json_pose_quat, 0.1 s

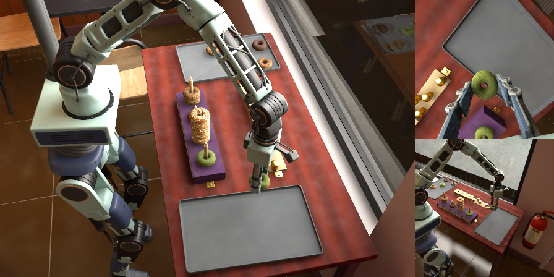R 520 -227 122, 1 0 -100, -44 -90 -1, 51. Base. Camera 359 -908 1113, 2 64 -76, 100 -4 -1
{"arm": {"position": [0.520, -0.227, 0.122], "rotation": [0.002, -0.974, 0.227, -0.005], "gripper": 0.051}, "base": [0.000, 0.000, 0.000]}

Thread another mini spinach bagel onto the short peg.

{"arm": {"position": [0.481, -0.191, 0.138], "rotation": [0.000, -0.968, 0.252, 0.004]}}
